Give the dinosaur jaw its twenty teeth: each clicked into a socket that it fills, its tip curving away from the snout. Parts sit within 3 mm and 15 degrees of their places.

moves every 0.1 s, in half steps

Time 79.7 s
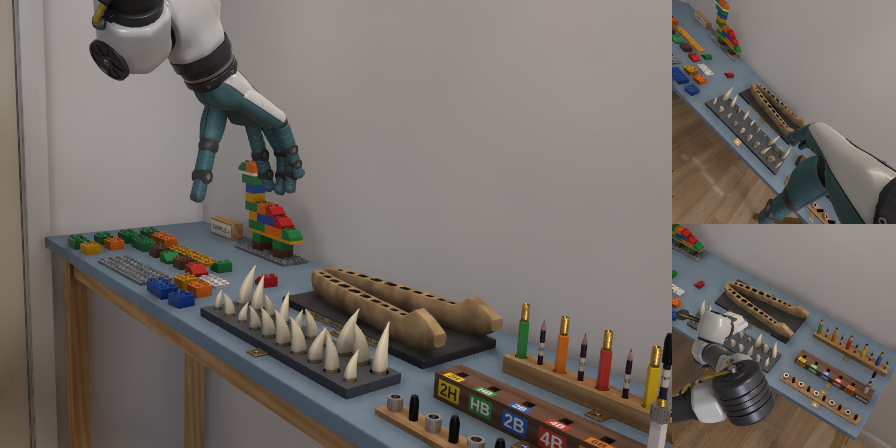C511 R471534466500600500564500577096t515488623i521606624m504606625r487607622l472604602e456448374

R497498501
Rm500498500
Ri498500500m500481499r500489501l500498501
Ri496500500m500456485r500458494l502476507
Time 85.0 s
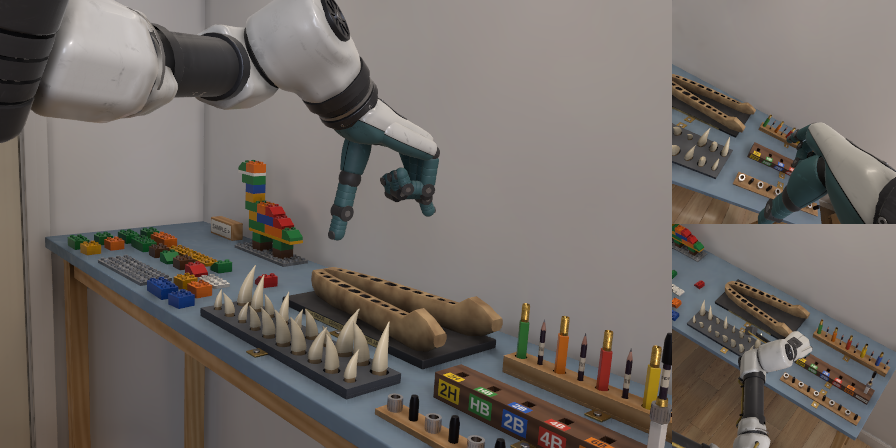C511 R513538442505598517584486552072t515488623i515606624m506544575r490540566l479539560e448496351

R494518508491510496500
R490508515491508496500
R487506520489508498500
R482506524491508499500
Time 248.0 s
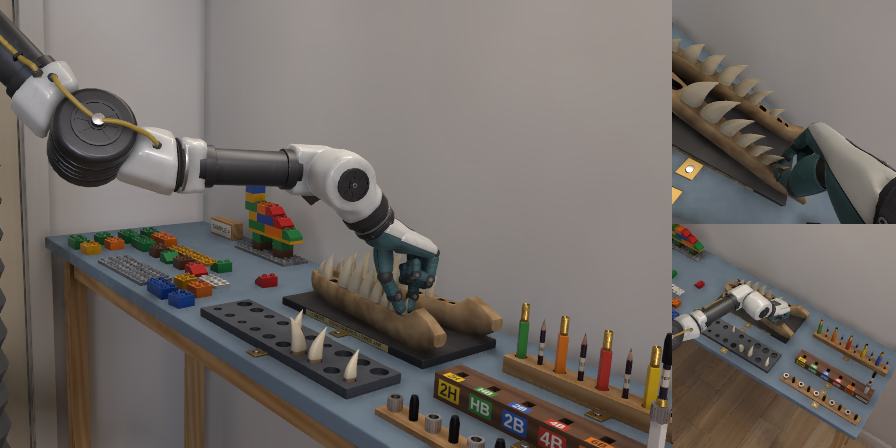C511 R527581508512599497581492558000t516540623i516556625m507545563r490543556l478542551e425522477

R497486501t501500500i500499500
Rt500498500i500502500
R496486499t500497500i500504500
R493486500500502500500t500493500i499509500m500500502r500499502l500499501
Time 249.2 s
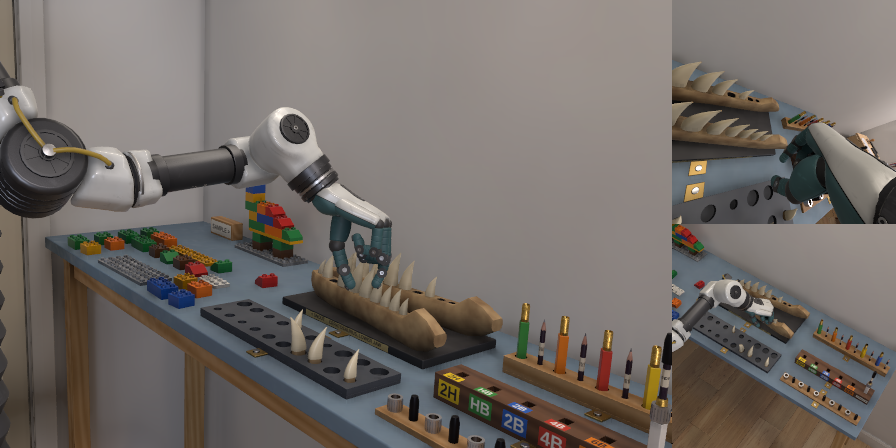C511 R510571500507599485600493497011t515529625i515565625m507543571r490541564l479538558e412531469

R446518483492578504500m499500502r500499501
R442522482492576504500m500500502r500499501l500501501
R436524481494574506500m500501502
R434526480495564504500
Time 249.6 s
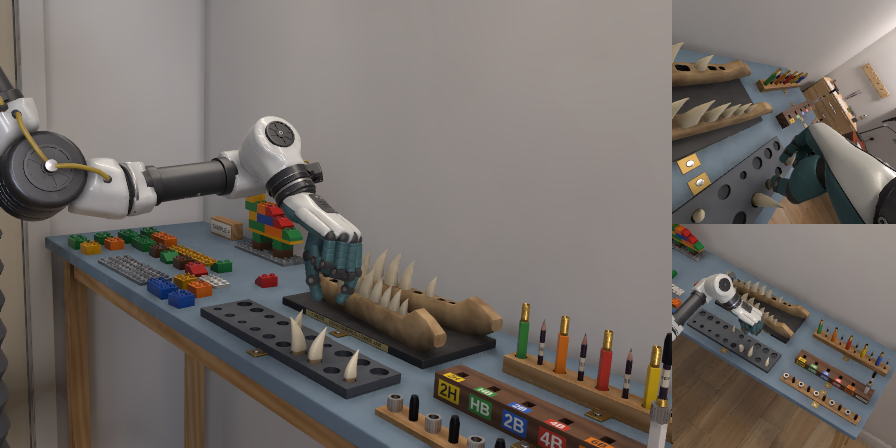C511 R498575496495598481585494448011t515529625i515565625m506543574r490540565l478539559e408536479

R435528478497550505500r500500501
R447528481497532505500
R468522490
R487512498499504502500
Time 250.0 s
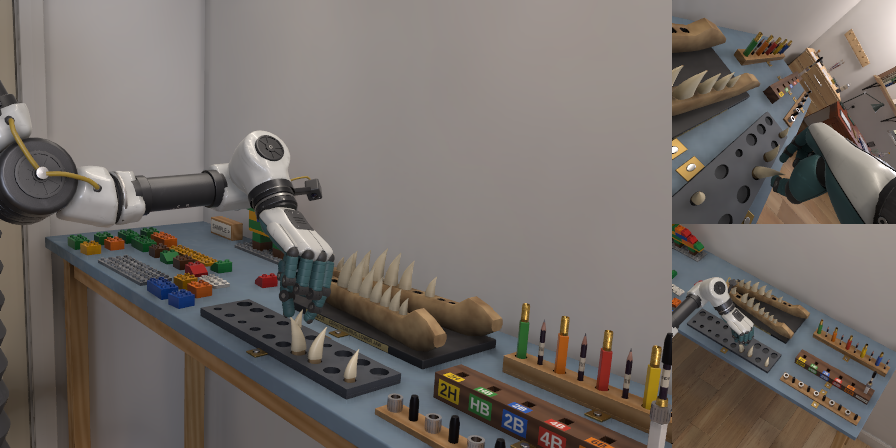C511 R490580493490598481574494433011t515529625i515565625m506544574r490540566l478539559e405538481

R494506501
R497500501
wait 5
R500498500
hold
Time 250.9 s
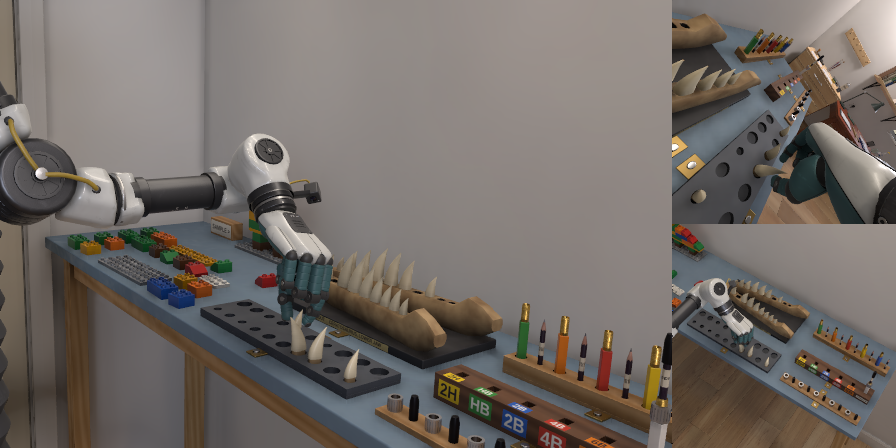C511 R490581493490598481574495433011t515529625i515565625m506544574r490540566l478539559e404538481

R499496502
hold
hold
R499508502500502500500
R499520502
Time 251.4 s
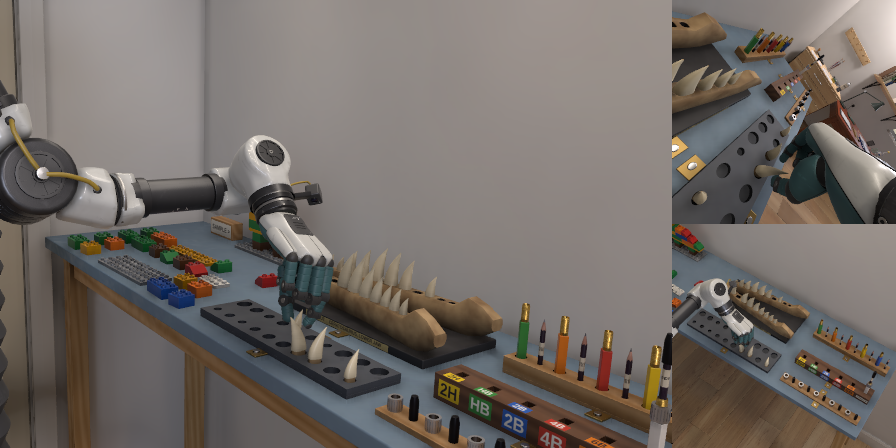C511 R490582493489598481573495432011t515529625i515565625m506544574r490540566l478539559e404538481

R499526502500502500500
R497526501t500506500i500495500
R497518501
R497512501t500506500i500495500
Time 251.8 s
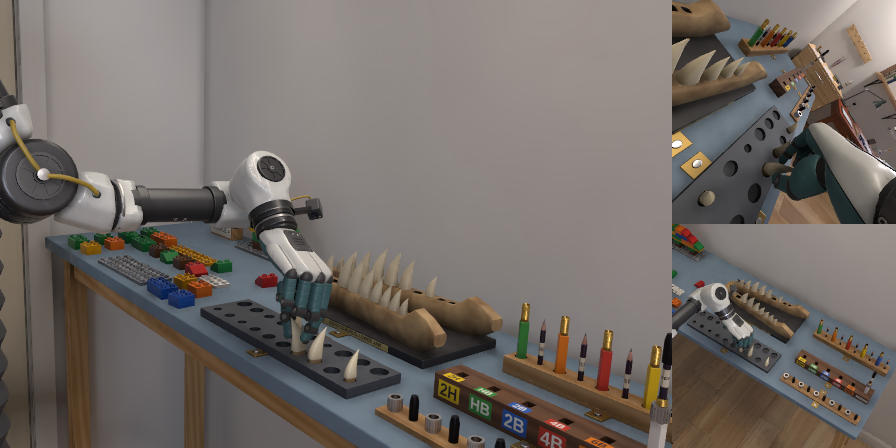C511 R490588493489598481573495432004t515533625i515561626m506544574r490540566l478539559e404538483

Rt500506500i501494500
Rt500501500i500496500
Rt501505498i501495498r500500499
Rt501509496i501492496m500500497r500500497l501500498
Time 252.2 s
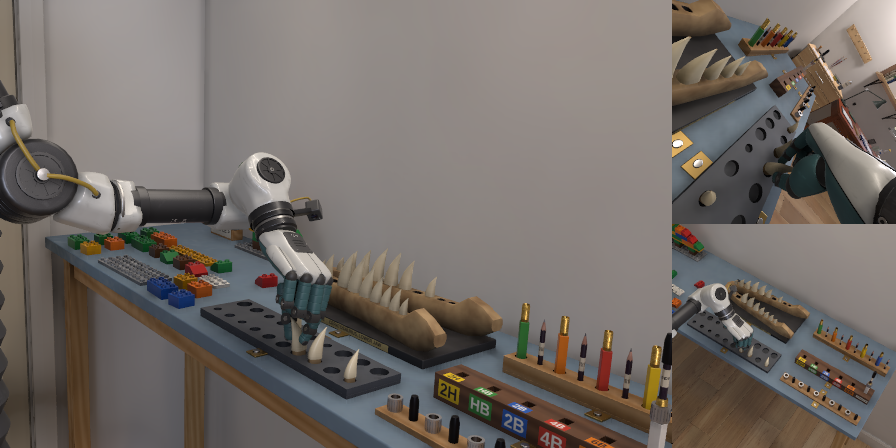C511 R490588493489598481573495432002t515534625i516559626m506544574r490540566l478539559e404538483

Rt502513496i502489496
R497486501m500500497r500500497l501501497
R497468501m500500497r500500497
R500446510501496498500t501511496m500500497r500500497l500500498
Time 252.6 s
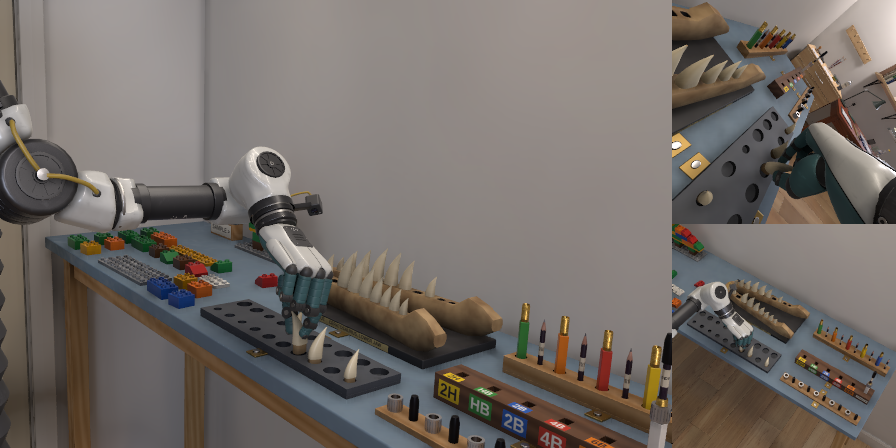C511 R490584493489598481573495432001t515536624i516559625m506544570r490540562l479540556e404538482

R505428528500486500500m500500497r500500497l500500498
R508424556500466500500
R510430584500442500500m500500497r500500497l500501498
R512446600500422500500
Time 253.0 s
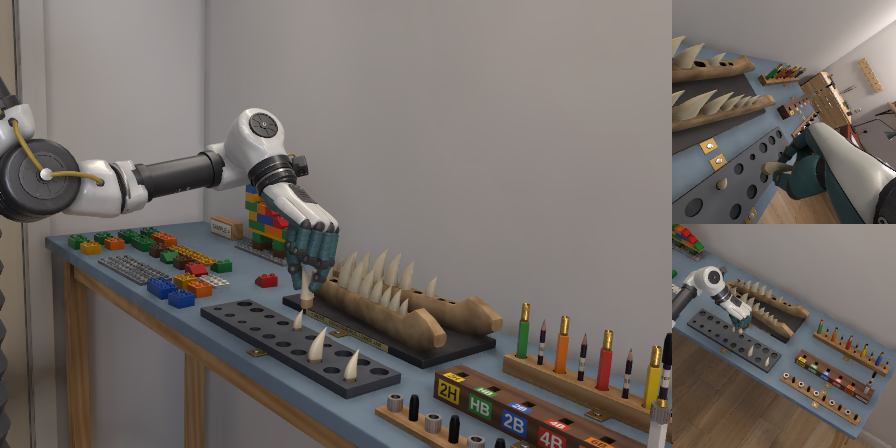C511 R492571505495598479589495455001t515536624i516559625m506544567r491540559l479540553e404538485

R513462598500414500500m500500497r500501498l500501498
R512478593500414500500
R513488588501414498500m500500497r499501499l500501498
R515496588501416498500
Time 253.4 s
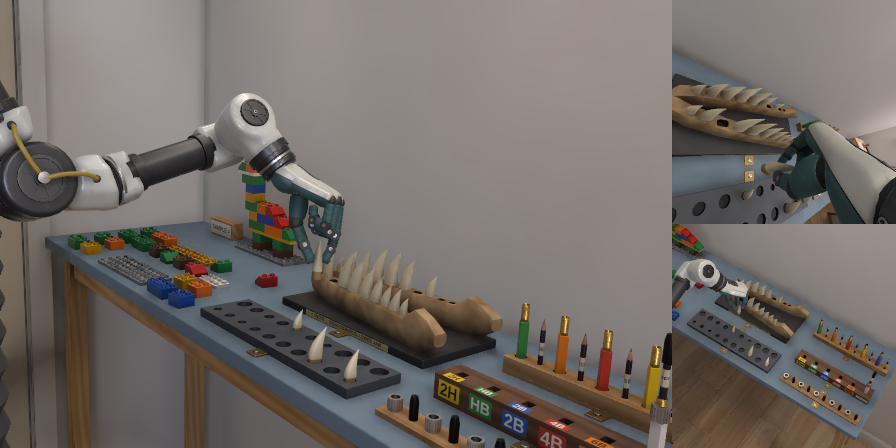C511 R496567524508598479599495513001t515536624i516559625m506544564r490541557l478541551e402539488

R518502592501416498500m500501498r499501499
R521510594501424498500
R525518594503438499500
R523522581503458499500
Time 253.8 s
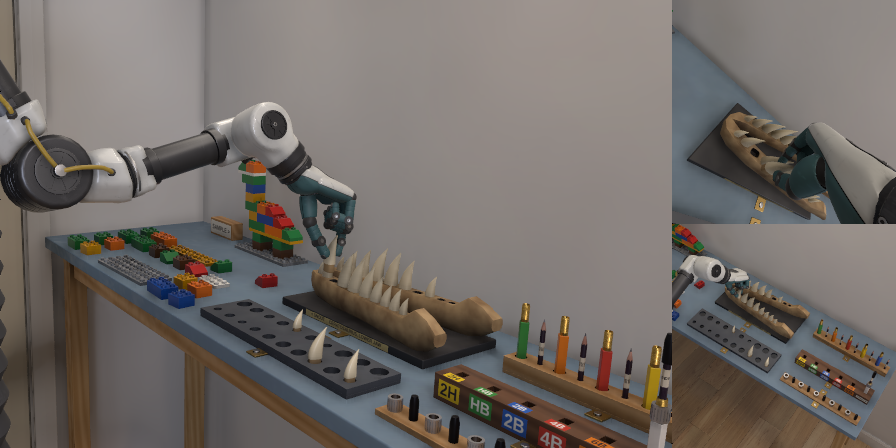C511 R501570542517598485582495557002t515536624i516559625m506545562r490542556l478542551e405537493

R517522557503476499500
R508518532
R502512511
hold
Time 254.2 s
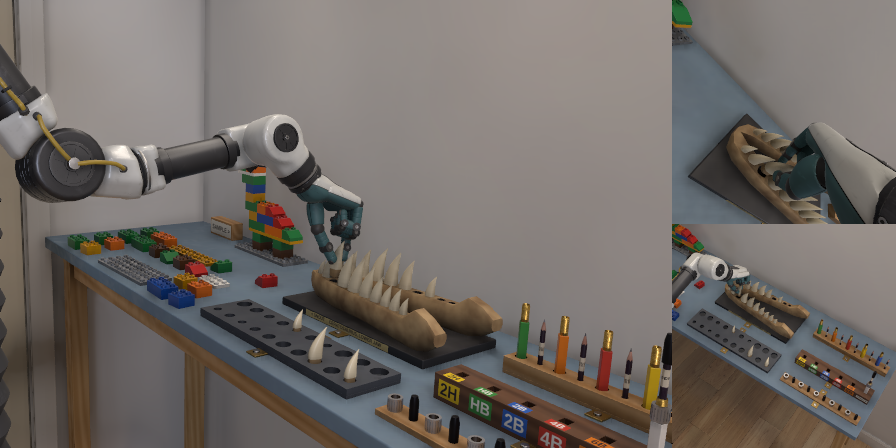C511 R503574548518598487578494563002t515536624i516559625m506545562r490542556l478542551e407535499

R498500499
hold
hold
hold
R494498498502504497500
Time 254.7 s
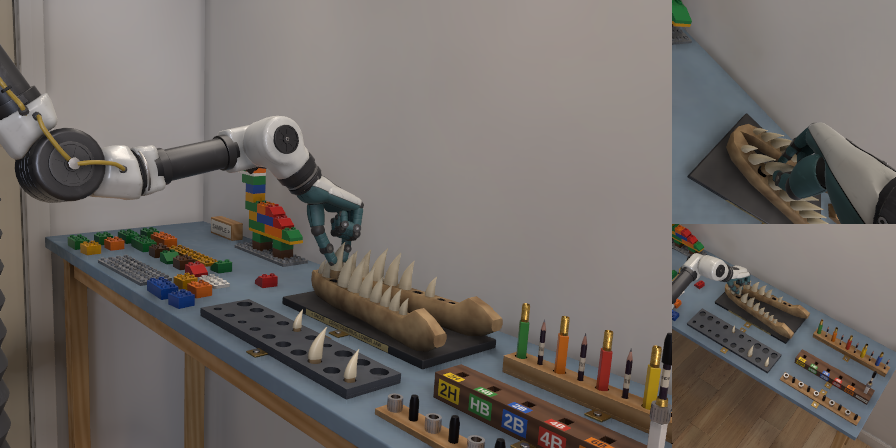C511 R503574548518598487578494563002t515536624i516559625m506545562r490542556l478542551e407535499

R492500497502508494500
R492502497
R496502499
R498506499501502498500
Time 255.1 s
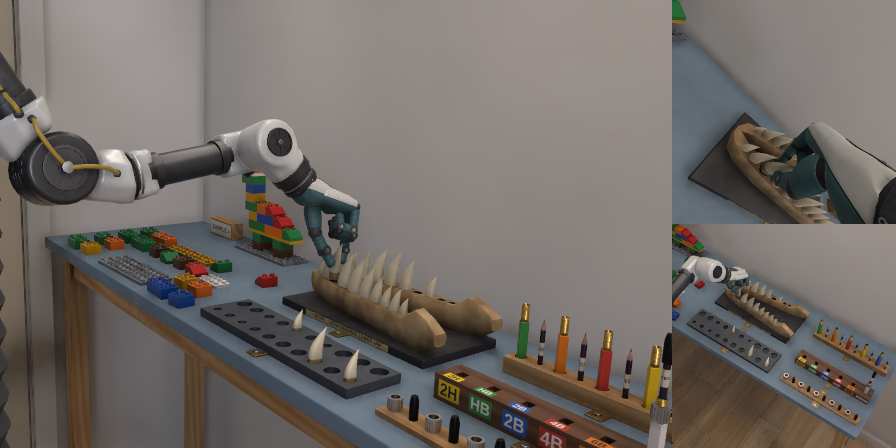C511 R502575548520597488580491560002t515536624i516559625m506545562r490542556l478542551e405536499

R498510499
R497506501
R497500501
hold
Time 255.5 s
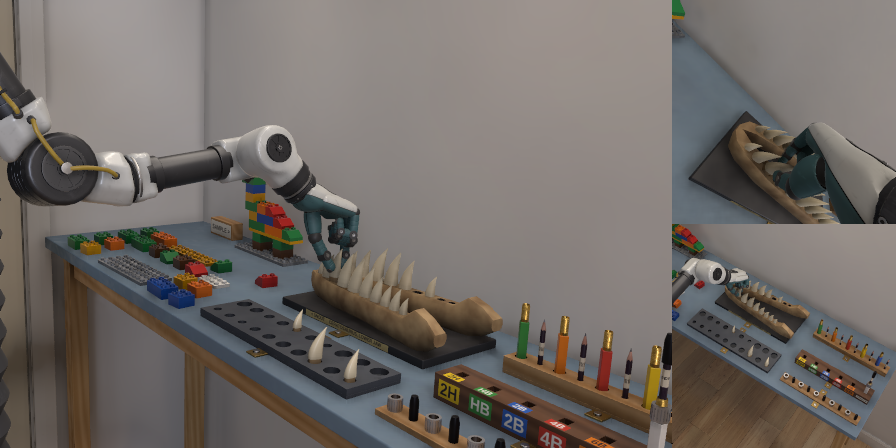C511 R502577548520597488580491559002t515536624i516559625m506545562r490542556l478542551e405536499

hold
R496508499500502500500t503520492i504479491m500499502l500500501
R496520499500506500500t505533484i507468482r500501501
R492530497t505538480i505462477m500500501r500501500
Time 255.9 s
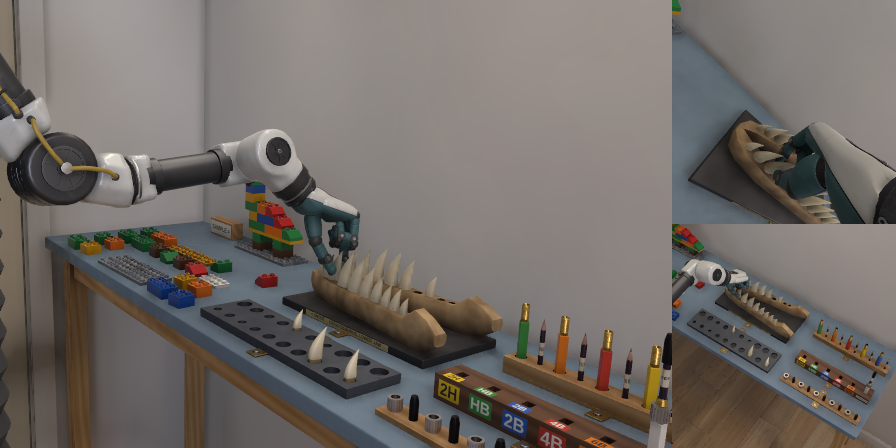C511 R503579548520597488581490557000t514537623i519558625m506544564r490542557l478542552e405536499

R488536497t506537480i503462476
R486542493t509537480i507463477m500501499l501500499
R484550492
R485550490t509536480i508463478r500500499
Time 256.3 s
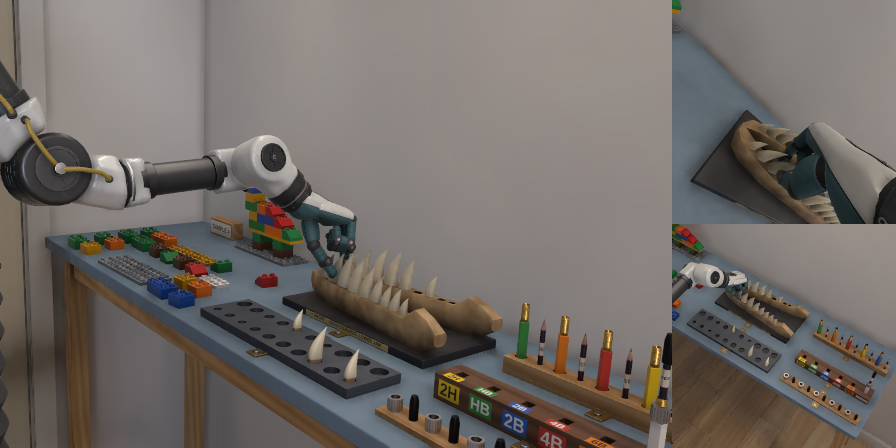C511 R502580548523597489581487557000t511540622i516560625m506545563r490543557l478542551e404537499

R487544491
R492528494
R498508499
R501496498
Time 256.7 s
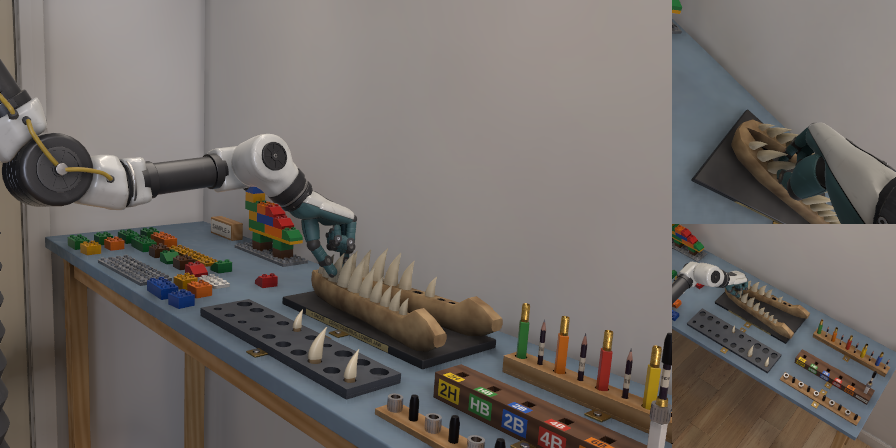C511 R502579548521597488582489557000t511540622i516560625m506545563r490543556l478542551e404537499

R502486501
R500484500
hold
Rt508536480
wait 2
Rt503520492i503479492
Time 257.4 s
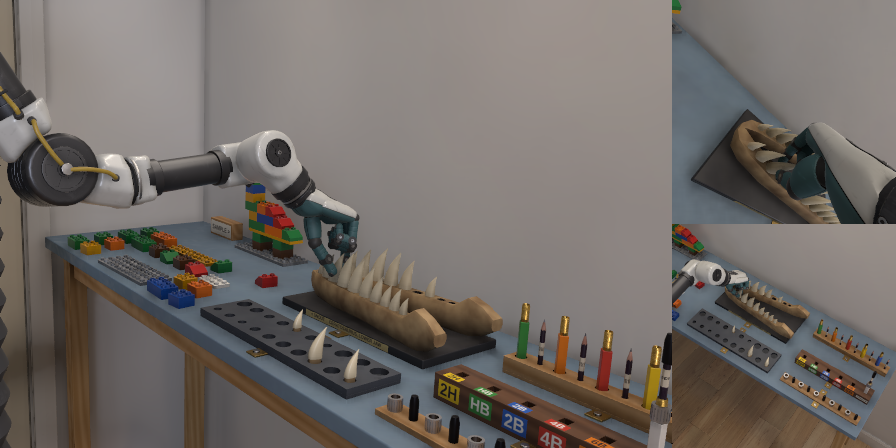C511 R502579548519597488582491557000t512539623i516559625m506545563r490543556l478542551e404536499

R498484499t501500500i500499500
R498484499t500498500i500502500
R498482499t500497500i500504500
R495476504500498500500t500497499
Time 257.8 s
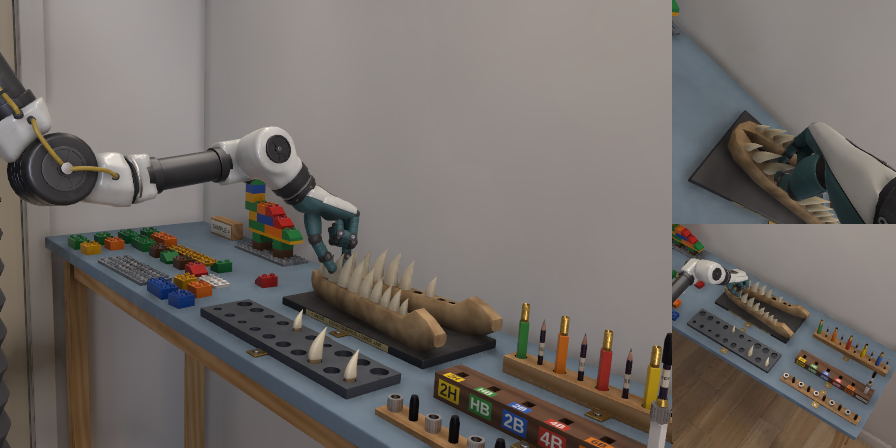C511 R502577547520597488582491557003t512536623i516562625m506545563r490543556l478542551e405536499

R490466510500494500500i500503500
R478450521501480503500t502495501i500500499m500498503r500500503l500498504
R458440530504464505500t503497502i500499500m500498511r500498510l501497509
R434438533504446508500t503502500i500495499m500499510r500498509l501498507
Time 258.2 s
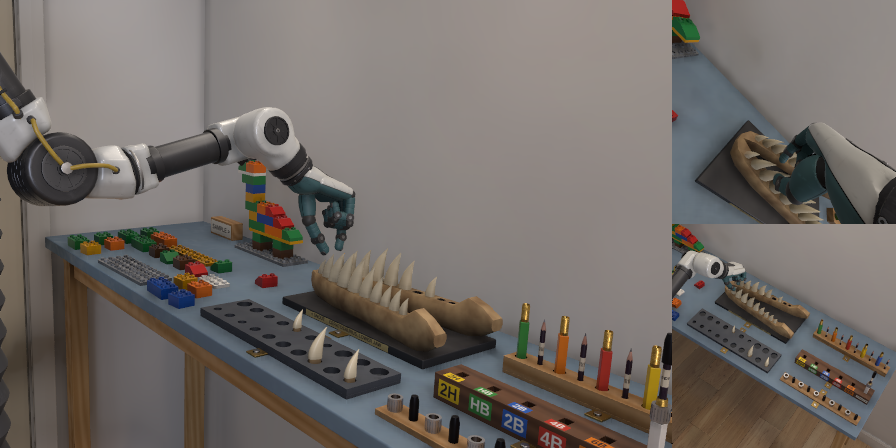C511 R499569551520598491574491567007t514531624i516564625m507543567r490542560l478540555e405536498

R417446533506434509500t501500501i499499501m500500507l500500505
R414460531503438509500t501504499i500497499l500500501
R422474527503454507500t500498501i500501501l500500501
R444486522501474506500i500501500
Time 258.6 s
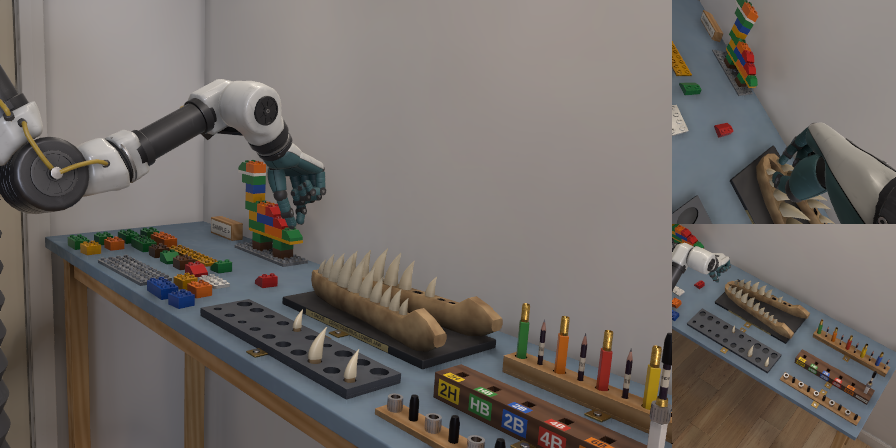C511 R483561558517599500543492590004t515534624i516561625m507543574r490541566l478539559e403538494

R462496517502488504500
R482500509501496503500t500499500
hold
hold
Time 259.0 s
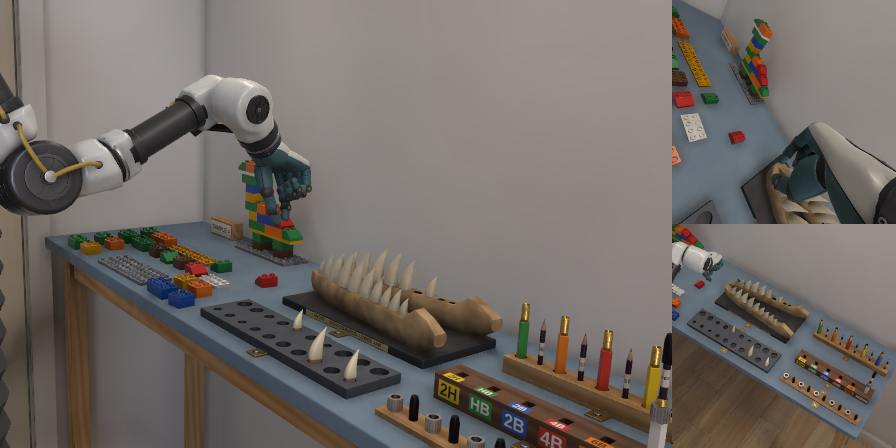C511 R478561560515599502538493592007t515531624i515562625m507543574r490541566l478539560e401539494

hold
R497496501 B500499500
B499495501
B498489503
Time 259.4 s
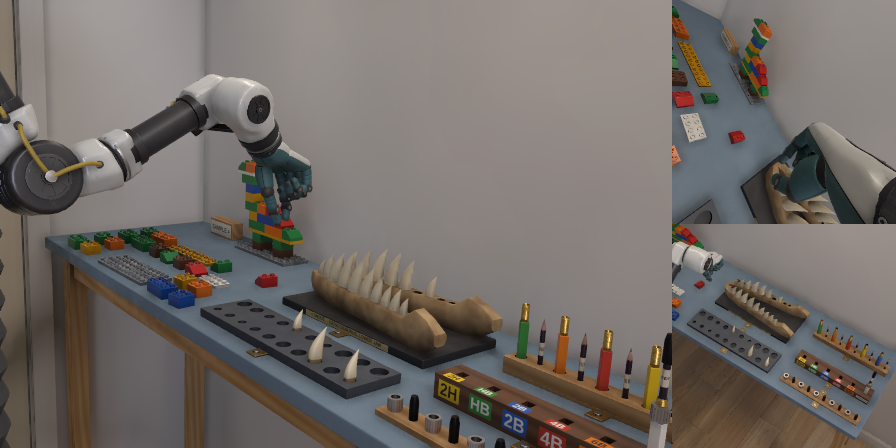C511 R479560560515599502538493592007t515531624i515562625m507543574r490541566l478539560e402539494

B497483505
B496478506
B495473507
B494468509
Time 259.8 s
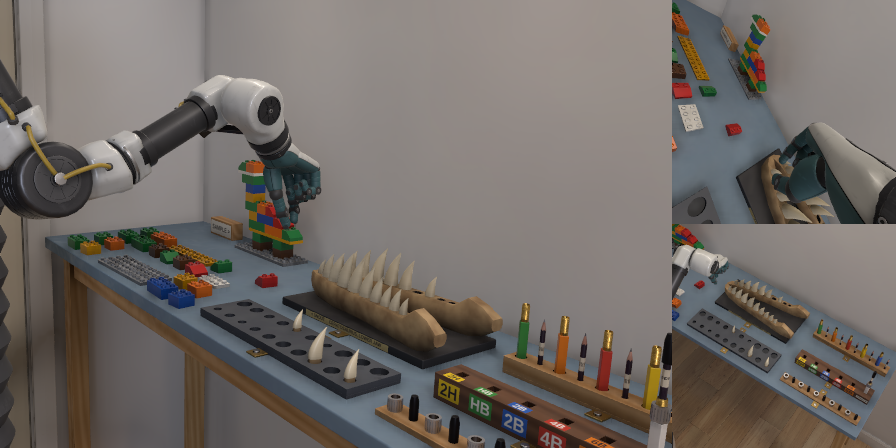C511 R483561554515599502537493593007t515531624i515562625m507543574r490541566l478539560e408539487

B494464510
B493461511
B493458512
B492456512
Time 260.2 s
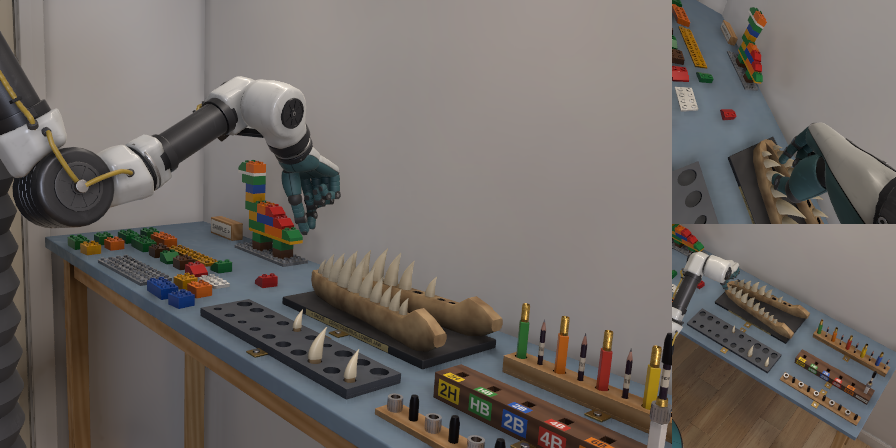C511 R491561545515599502534493594007t515531624i515562625m507543574r490541566l478539560e418539475

B492453512
B492452513
B492452514
B492453513
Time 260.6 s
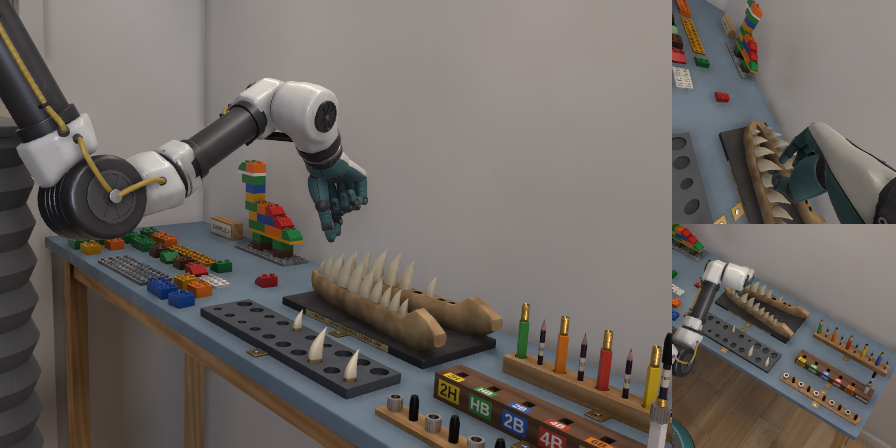C511 R502561533514599503530493595007t515531624i515562625m507543574r490541566l478539560e431539461

B492453513
B492454512
B492457512
B493460511
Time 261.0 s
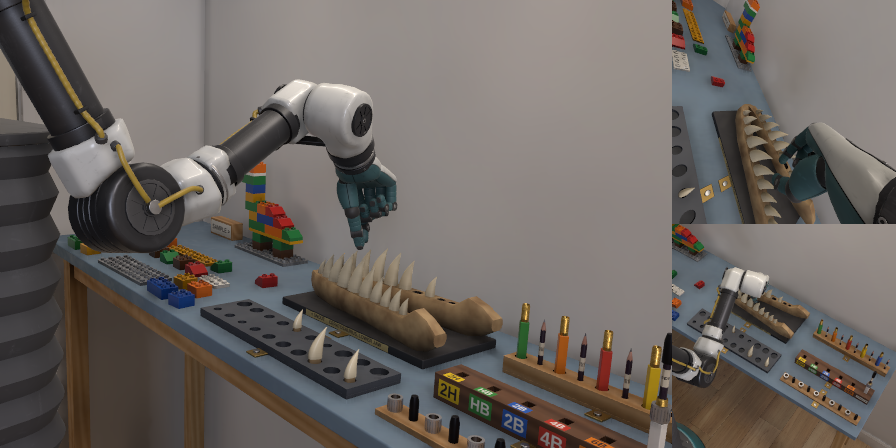C511 R513561523514599504526493596007t515531624i515562625m507543574r490541566l478539560e444539448

B494464510
B495468509
B495472508
B496476506
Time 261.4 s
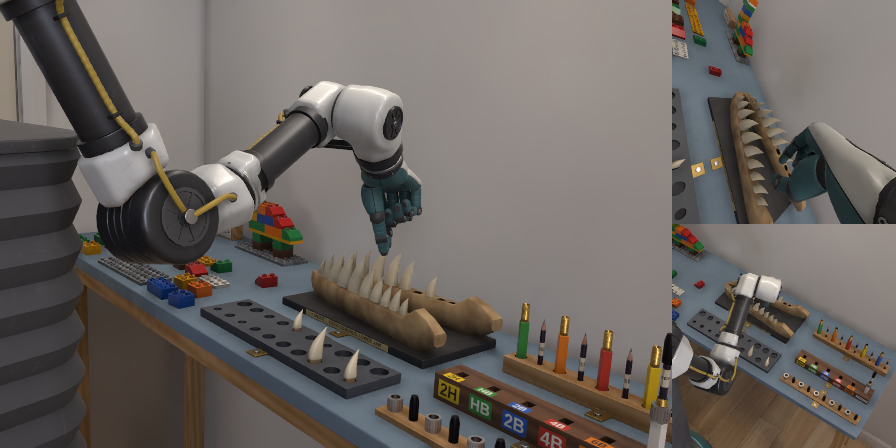C511 R520561516514599504523493597007t515531624i515562625m507543574r490541566l478539560e454539440

B497482505
B497487504
B498493502
hold
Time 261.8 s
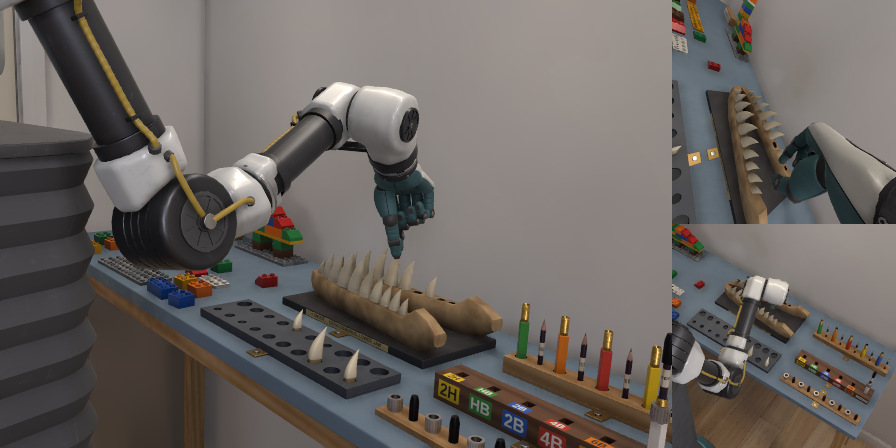C511 R524561513514599504522493597007t515531624i515562625m507543574r490541566l478539560e458539436

R496496502
hold
hold
hold
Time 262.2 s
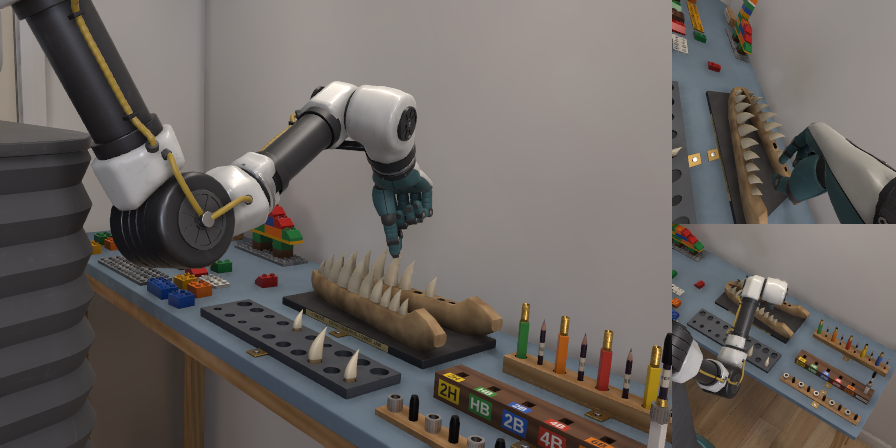C511 R523560513514599504522493597007t515531624i515562625m507543574r490541566l478539560e459539436

hold
hold
hold
hold
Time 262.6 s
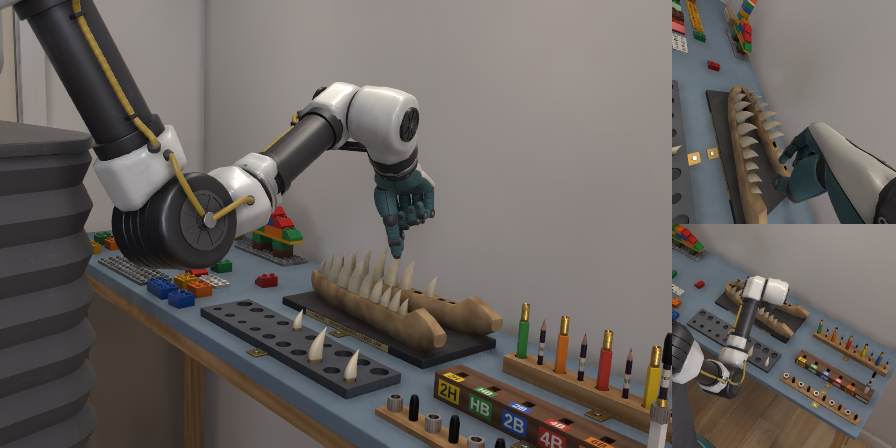C511 R524561513514599504522493597007t515531624i515562625m507543574r490541566l478539560e459539436

R487498501500498500500
R474500502500494500500
R452516504501482503500
R435532507499464504500
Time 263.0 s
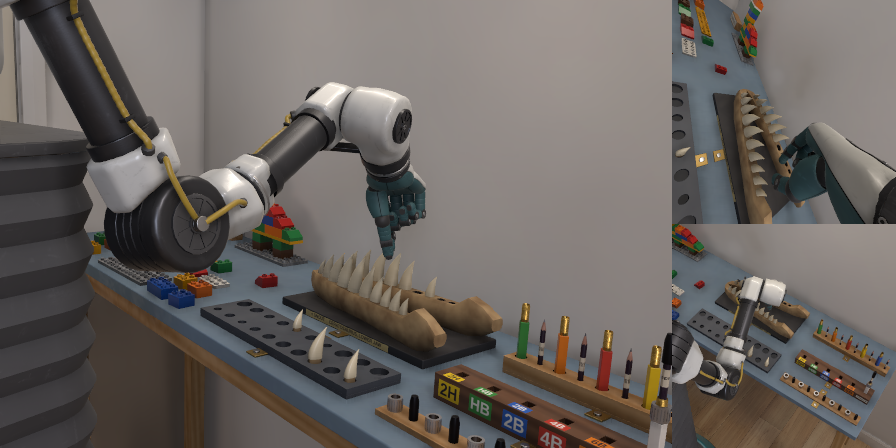C511 R519562513513599505517493598007t515531624i515562625m507543574r490541566l478539560e456540435

R423548506499442509500
R421552507498426511500
R421554507497418512500
R418552510495420511500
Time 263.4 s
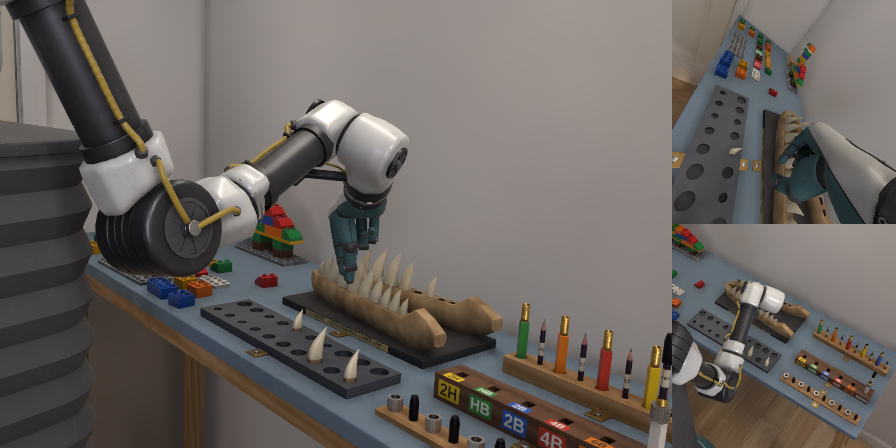C511 R504573515504600507472494596007t515531624i515562625m507543574r490541566l478539560e456540435

R418546510496434509500
R425542507496454507500
R449530504497474505500
R473520501
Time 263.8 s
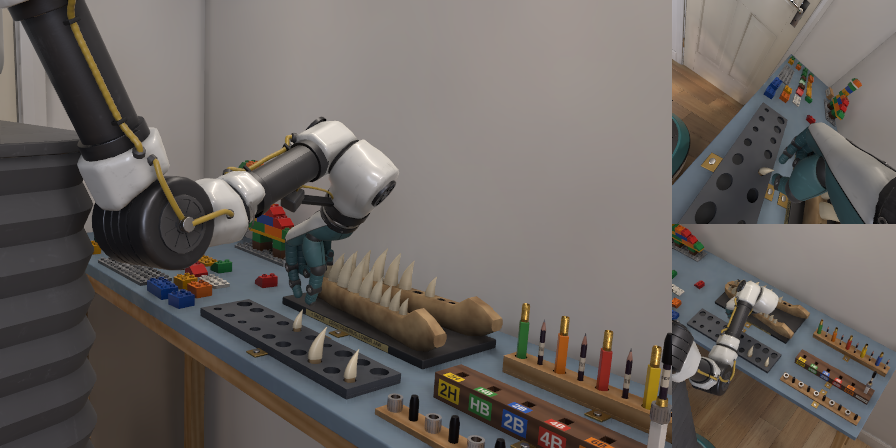C511 R490582516497600504441495581007t515531624i515562625m507543574r490541566l478539560e452540441

R491510499
hold
R497498501
hold
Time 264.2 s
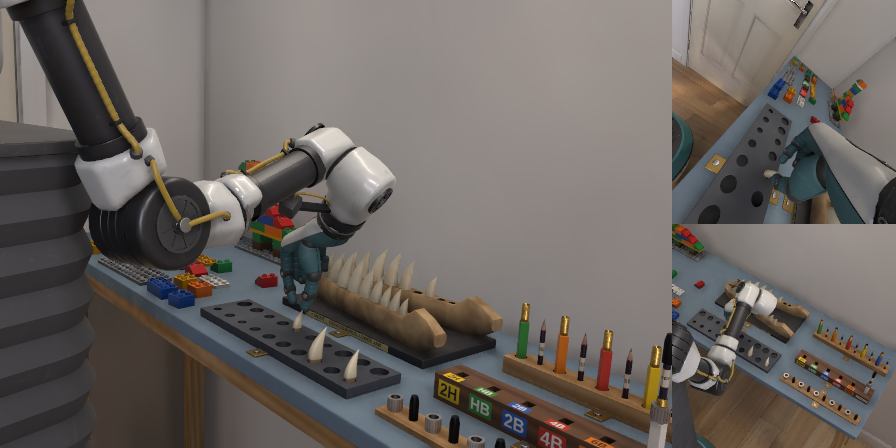C511 R489583516497600504441495580007t515531624i515562625m507543574r490541566l478539560e451540441

hold
hold
R498508499501502498500
R500518500501504498500
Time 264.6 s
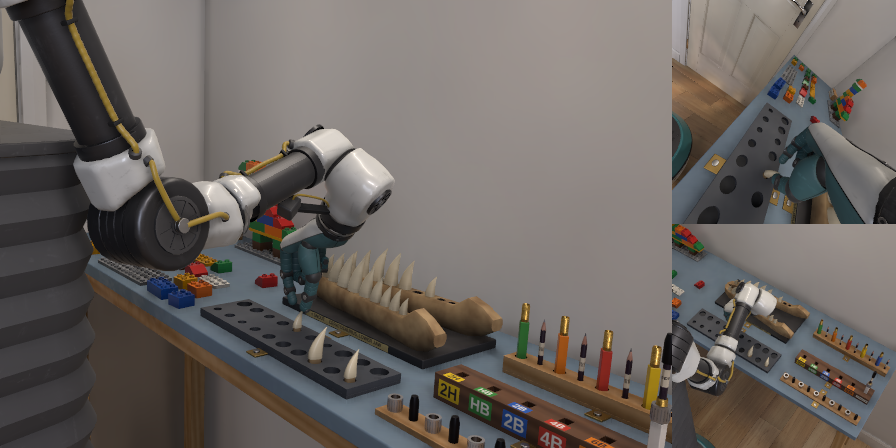C511 R489584516497600505441495581007t515531624i515562625m507543574r490541566l478539560e451540441

R498526499
R497526501t500505500i500496500
R498520499
R498512499t500505500i500495500
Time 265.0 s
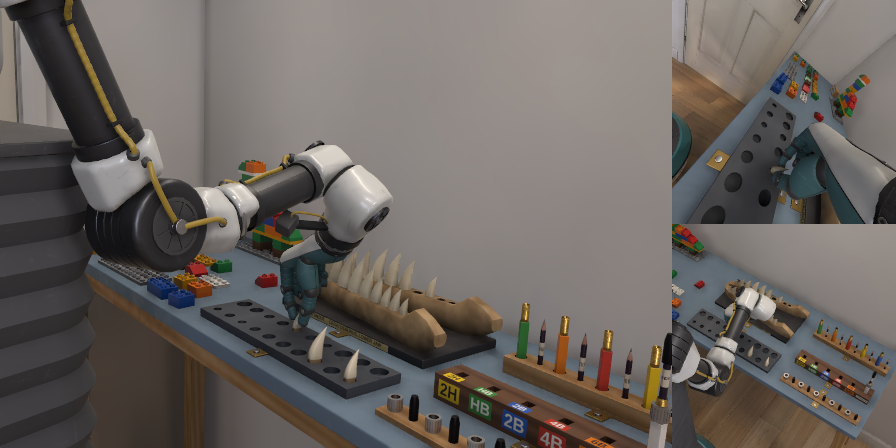C511 R489590516497600505442495581001t515535624i516559625m507543574r490541566l478539560e450540441

Rt500505500i500495500
R497500501t500505500i501495500
Rt500502499i500498499
Rt501505498i501494498m500500498r500500498l501500498
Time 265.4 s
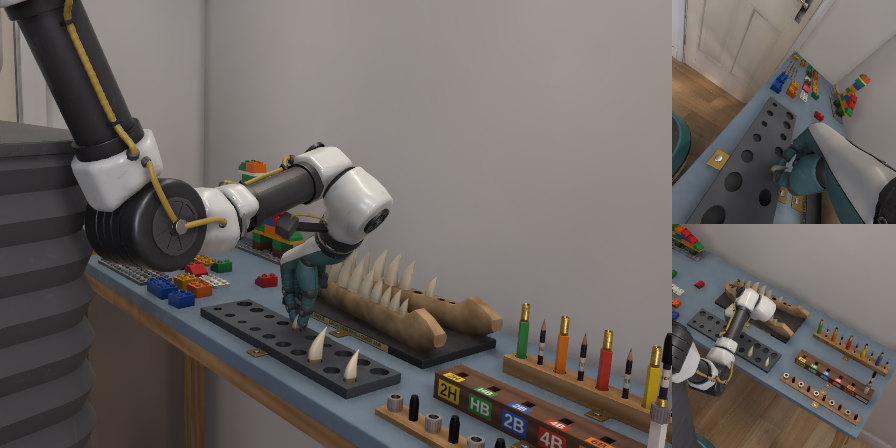C511 R489590516497600505442495581000t515537625i516557626m507543574r490541566l478539560e450540441

Rm500500497r500500497
R498488499t501507498i501493498m500500497l501500497
R498468499m500500497r500500497
R507446500500504500500i501494498m500500497r500500497l500500498
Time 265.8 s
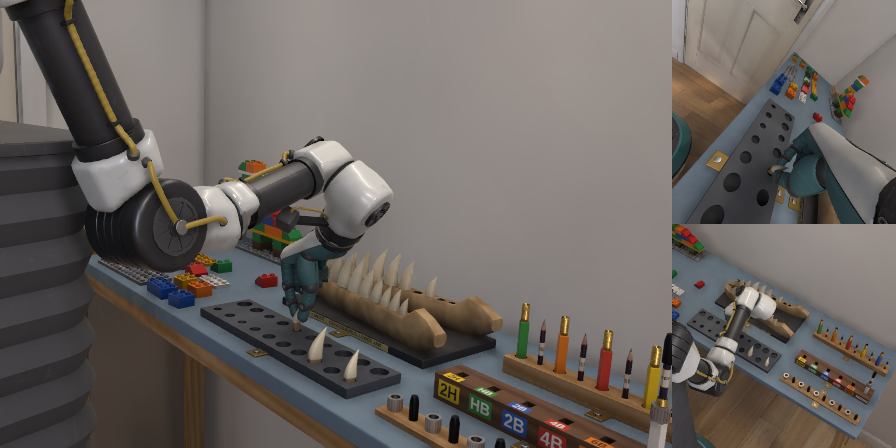C511 R489586516497600505442495581000t515537624i516556626m507543570r490540562l479539556e451540441

R521430502500510500500
R545422501500528500500m500500497r500501498l500501498
R569422501500550500500
R587430501500568500500
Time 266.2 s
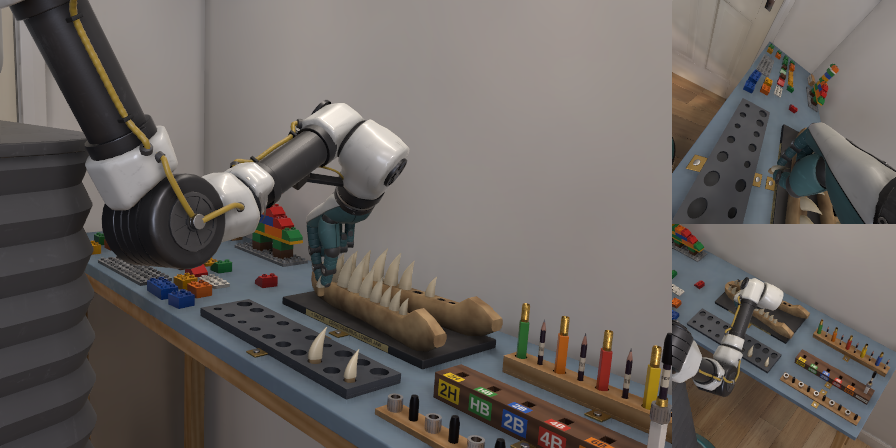C511 R500572516498600505464495593000t515537624i516556626m507544567r490541560l479540554e456539439

R588442502500578500500
R584460504500580500500
R580472506500580500500
R581484509500580500500
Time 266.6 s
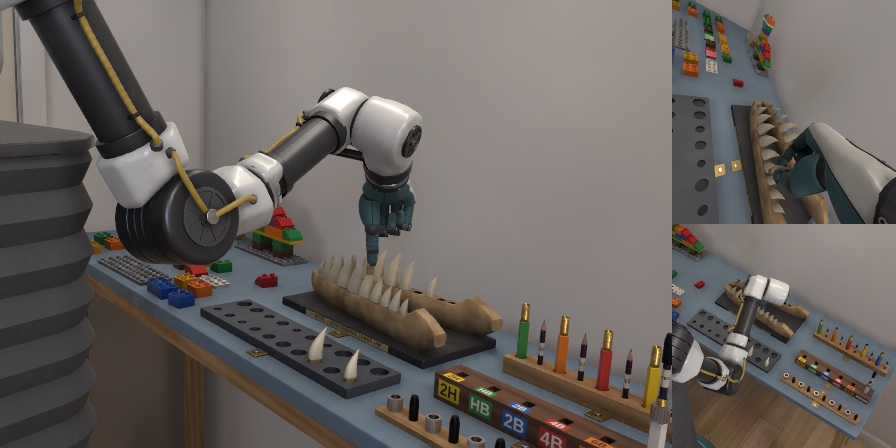C511 R518565517500600505518495598000t515537624i516556626m507544567r490541560l479540554e459538438

R580494513501580498500
R585510517499578497500
R592522521499576497500
R590532524499566497500
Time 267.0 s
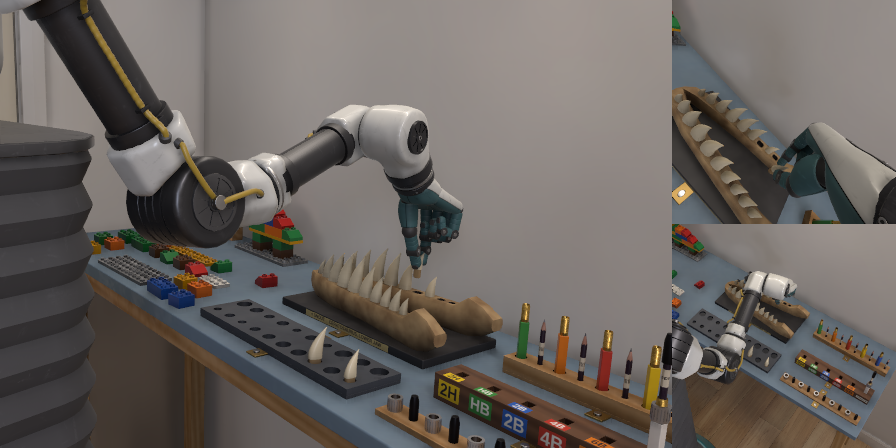C511 R536567520503600505565494576000t515537624i516556626m507544567r490541560l479540554e460535446

R581538526499550497500
R561536520499532497500
R539530514
R517520507498506499500
